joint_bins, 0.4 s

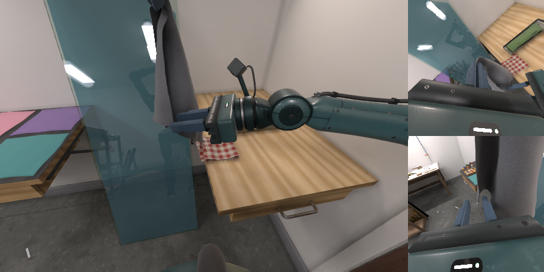R joints 95 42 -89 121 104 -16 -10, 403 66 1070, 15 96 -25, 99 -15 0, 28. L joints 130 29 -76 106 75 -102 27, 457 97 1276, 85 6 -52, -35 -69 -64, 3. Torso joints 316. Base. Head 2 38. Camera 116 3 1257, 79 3 -61, 4 -100 0

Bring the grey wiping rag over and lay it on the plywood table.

130 125 124 127 124 131 133 65 128 128 128 129 128 128 128 8 129 128 128 128 128 128
